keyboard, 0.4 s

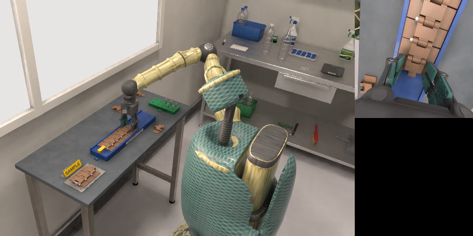R -174 1046 1481, -1 100 0, -88 -1 48, 54. Base. Camera 1100, 5 55 83, 100 -9 0

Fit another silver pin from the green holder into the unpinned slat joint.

> d1 r19 w1 i1
